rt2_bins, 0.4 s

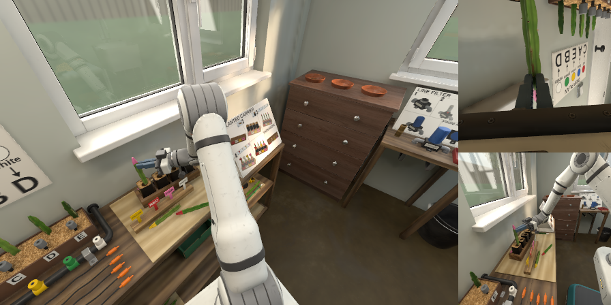R 641 66 217, 46 88 -10, -89 46 0, 4. Camera -7 100 730, 63 -45 -64, -59 -81 0

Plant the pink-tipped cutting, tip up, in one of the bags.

0 128 130 126 129 127 128 255
